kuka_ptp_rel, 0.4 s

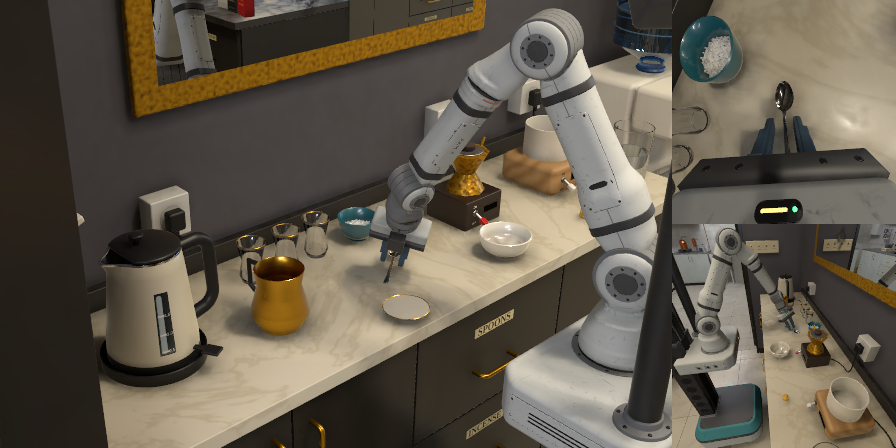R joints -19 22 126 121 -23 129, 536 86 23, 39 -22 -89, -79 -58 -20, 26. Torso joints 494. Camera -610 1261 912, 67 -60 -45, -66 -75 0

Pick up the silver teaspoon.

PTP_REL {A1 -8.11, A2 4.12, A3 -2.07, A4 -8.35, A5 -15.82, A6 11.82}
GRIP(26.2)
